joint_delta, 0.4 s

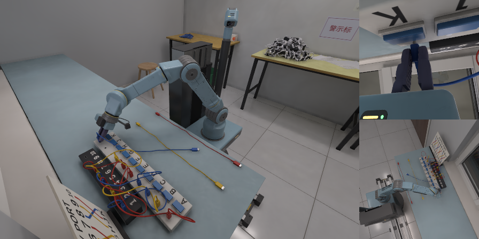R joints 101 32 -15 83 28 39 -57, -131 -641 49, 0 -63 -78, 100 0 0, 11. Torso joints 176. Base. Camera 478 -782 555, -55 58 -60, 72 70 2

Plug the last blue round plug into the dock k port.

R502506502503502498498495 B500500500
